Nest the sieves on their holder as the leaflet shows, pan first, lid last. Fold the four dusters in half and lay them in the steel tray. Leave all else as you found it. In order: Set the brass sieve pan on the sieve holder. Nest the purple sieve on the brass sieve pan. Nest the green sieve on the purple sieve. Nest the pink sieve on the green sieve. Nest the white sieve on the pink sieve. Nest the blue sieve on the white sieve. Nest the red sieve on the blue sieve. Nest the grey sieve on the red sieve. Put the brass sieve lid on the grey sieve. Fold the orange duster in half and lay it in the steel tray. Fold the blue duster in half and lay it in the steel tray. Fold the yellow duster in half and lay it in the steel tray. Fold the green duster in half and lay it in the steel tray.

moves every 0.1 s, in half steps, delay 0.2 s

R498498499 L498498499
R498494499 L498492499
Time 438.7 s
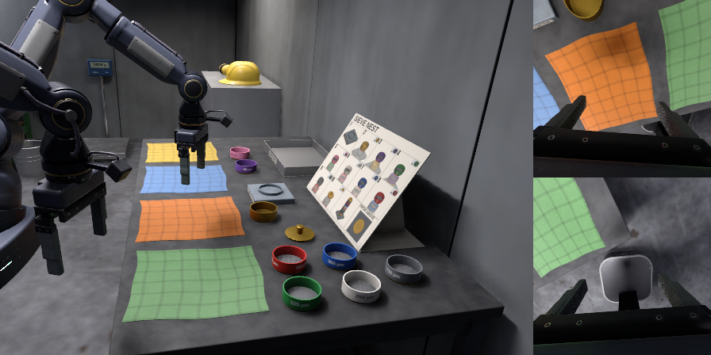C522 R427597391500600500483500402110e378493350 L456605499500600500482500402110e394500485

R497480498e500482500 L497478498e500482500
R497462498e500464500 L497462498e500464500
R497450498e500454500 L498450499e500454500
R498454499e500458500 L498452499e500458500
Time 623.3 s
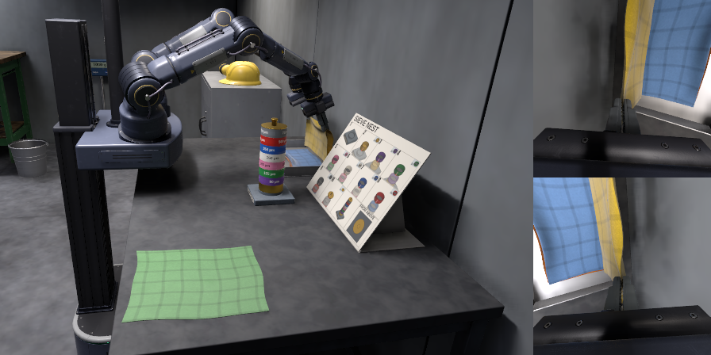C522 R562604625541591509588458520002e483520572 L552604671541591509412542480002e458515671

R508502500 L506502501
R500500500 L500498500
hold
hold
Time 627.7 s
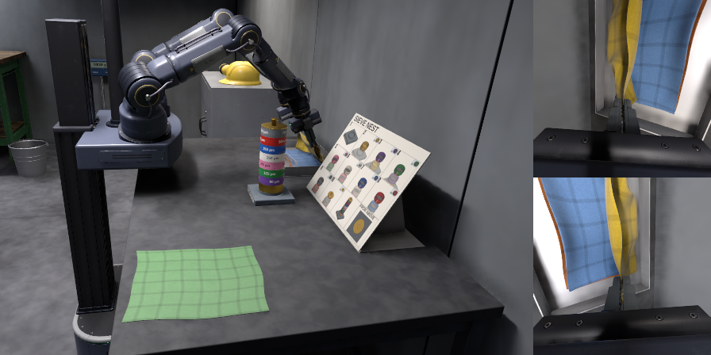C522 R549619622539591509589460521002e481518573 L539619667539592508411540480002e457513670

R477520495 L477520495500500502500
R477522495500500502500 L475522494
R477522495 L477522495
R477520493 L477522493
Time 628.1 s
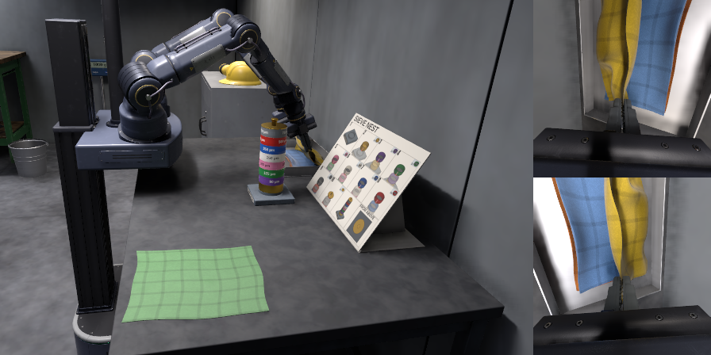C522 R544624622538592509590461521002e480518575 L534624667538592508410539480002e458513668

R475520492500500502500 L477520493502500502500
R475520494 L475520492
R475520494 L475518494
R475520494 L473520494
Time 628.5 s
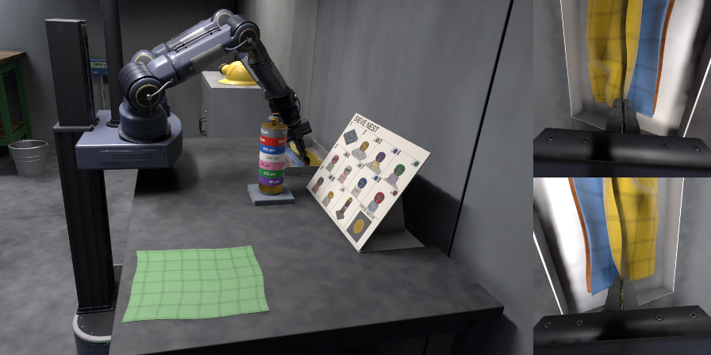C522 R540629620537592508590462521002e480518576 L530629666537592509410538480002e458513666

R473518492500500502500 L473518494500500502500
R477516493 L477516493
R480512496 L481512494
R484510497 L484508497
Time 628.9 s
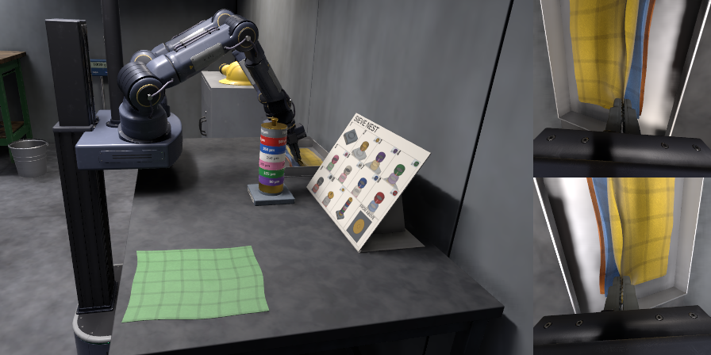C522 R535633619536593508590463521002e478517579 L525633665536593508409537480002e459513663

R488506497 L488506497
R494502499
hold
hold
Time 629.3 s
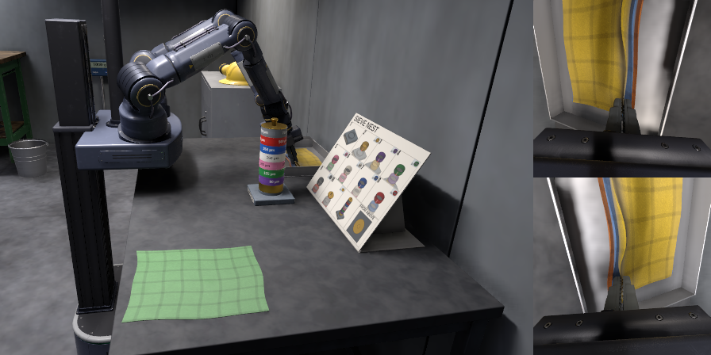C522 R533634619536593508590463521002e478517580 L523635664536593508409537480002e460513661

hold
hold
R498498498500500500522 L498498500500500500522
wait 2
R498498500
hold
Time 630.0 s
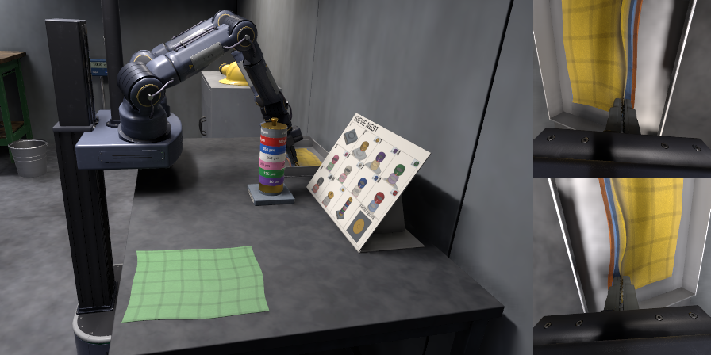C522 R533634619536593508590463521005e478517580 L523635664536593508409537480003e460513661

hold
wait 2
R494490499 L494490499
R488482497 L488482497
R482472496 L485472495
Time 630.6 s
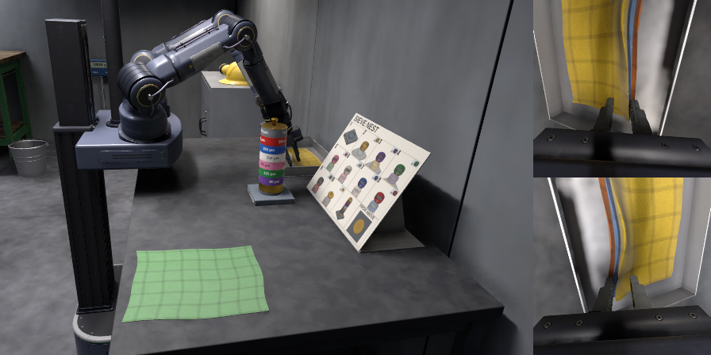C522 R533634619536593508590463521024e477517580 L523634664536593508409537480024e459513661

R479464493 L479464493
R475454492 L475454494
R469448493500500502525 L469448493500500502525
R457440491499500506500 L457440491499500506500
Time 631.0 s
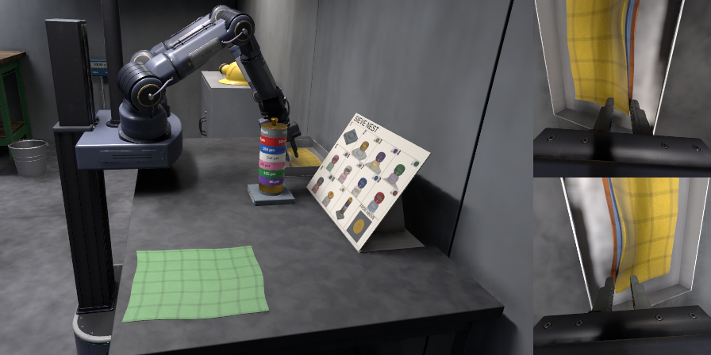C522 R529628618536593508590463521024e474510578 L519628663536593508409537480024e455506661

R445442488497500512500 L446440486497500512500
R432454485497500516500 L432454483497500516500
R422472481497500516500 L420470480497500516500
R416484480497500516500 L414484481497500516500
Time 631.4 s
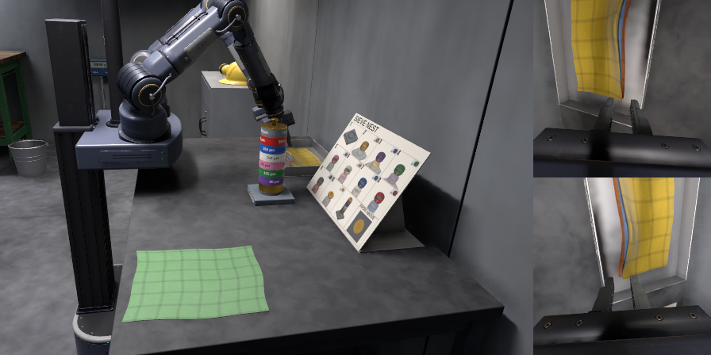C522 R520616616531595507592468521032e469500571 L510616661531595507407532480035e445496665

R412490481497500516500 L414490481496500518500
R410494480496500518500 L412496481496500518500
R412500481496500518500 L412500481497500516500
R414508481496500518500 L413506479497500516500
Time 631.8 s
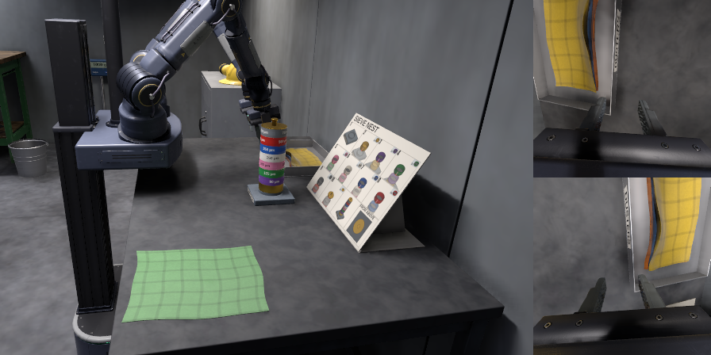C522 R502613612520598505595479522049e465494567 L492613657520598505404520479049e437490667

R414514479497502516500 L414514479496498518500
R422516481497502514500 L422516483497498516500
R432516485497500514500 L432516485497500514500
R441514489497500512500 L443514488497500512500
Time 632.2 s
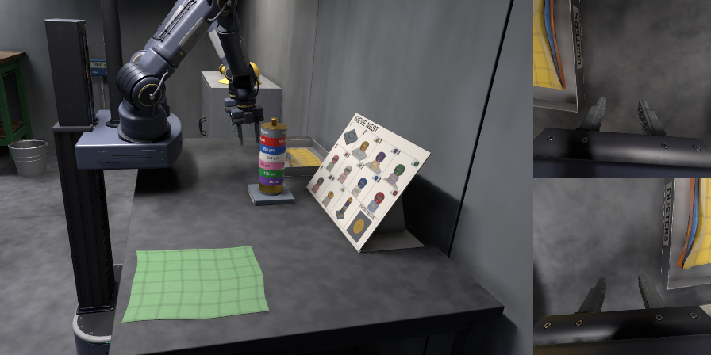C522 R485615608509600502597491522049e462492566 L475615653509600502403509478049e434488667

R455512490498500510500 L454512488498500510500
R465510492 L463510492
R475506492501500504500 L475506494499500504500
R485502495 L487502495
